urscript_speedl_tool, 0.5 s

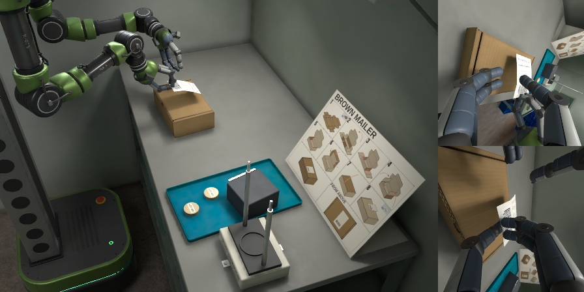R -167 857 1338, 74 58 32, 54 -81 23, 0, tips 0 -16 148, 12 -6 135, -12 -7 135. L -160 850 1439, 44 74 -50, 50 -67 -55, 28, tips 0 23 145, 12 -21 146, -12 -22 146. Base. Camera 1814, 0 66 75, 100 0 0

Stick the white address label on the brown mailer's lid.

speedl(in_tool([0.003, -0.036, 0.020, 0.01, -0.03, -0.01]), a=5) # right
rq_move(255) # right
set_thumb([0.000, 0.000, 0.000]) # right
set_index([0.000, 0.000, 0.000]) # right
set_middle([0.000, 0.000, 0.000]) # right
speedl(in_tool([-0.003, 0.080, 0.100, -0.01, 0.02, -0.01]), a=5) # left
rq_move(199) # left
set_thumb([0.000, 0.000, 0.000]) # left
set_index([0.000, 0.000, 0.000]) # left
set_middle([0.000, 0.000, 0.000]) # left
set_base([0.000, 0.000, 0.000])
